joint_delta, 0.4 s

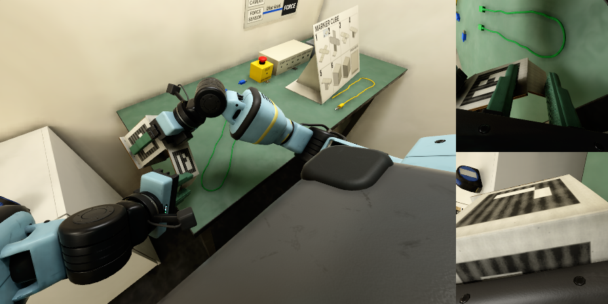R joints 74 34 -37 109 70 -66 36, 565 -82 879, 36 72 -60, 37 -70 -61, 92. L joints 124 20 -109 125 -150 44 -14, 422 -99 855, 37 -70 -61, -34 51 -79, 32. Torso joints 337. Base. Camera 197 -48 1232, 50 -39 -77, -62 -78 0

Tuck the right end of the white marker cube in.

R503500501502502496503493 L559540427461495387099492 T498 B500500500
